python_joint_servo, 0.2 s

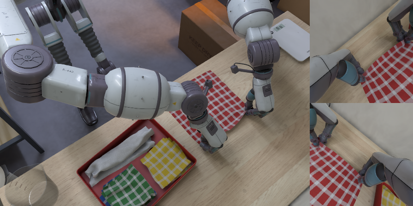R joints 120 10 -109 71 73 -55 61, 872 131 877, -15 0 -99, 97 18 -14, 0, tips 21 55 153, 31 67 156, 4 59 154. L joints 107 52 -88 79 76 -55 22, 876 352 876, -14 0 -99, -98 17 14, 0, tips 21 -49 154, 30 -62 155, 6 -59 154. Torso joints 430. Base. Camera 1067 -233 1790, -41 29 -87, 58 81 0
right.servo_j([2.097, 0.166, -1.909, 1.238, 1.277, -0.963, 1.069])
right.gripper.move(0.000)
right.move_thumb(0.021, 0.055, 0.153)
right.move_index(0.031, 0.067, 0.156)
right.move_middle(0.004, 0.059, 0.154)
left.servo_j([1.871, 0.901, -1.534, 1.380, 1.319, -0.957, 0.382])
left.gripper.move(0.000)
left.move_thumb(0.021, -0.049, 0.154)
left.move_index(0.030, -0.062, 0.155)
left.move_middle(0.006, -0.059, 0.154)
torso.move(0.430)
base.move(0.000, 0.000, 0.000)

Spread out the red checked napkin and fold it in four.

right.servo_j([2.089, 0.149, -1.899, 1.182, 1.288, -0.957, 1.029])
right.move_thumb(0.026, 0.088, 0.137)
right.move_index(0.028, 0.038, 0.143)
right.move_middle(0.007, 0.049, 0.148)
left.servo_j([1.876, 0.870, -1.530, 1.328, 1.328, -0.954, 0.356])
left.move_thumb(0.026, -0.084, 0.138)
left.move_index(0.028, -0.038, 0.144)
left.move_middle(0.007, -0.050, 0.148)
torso.move(0.429)
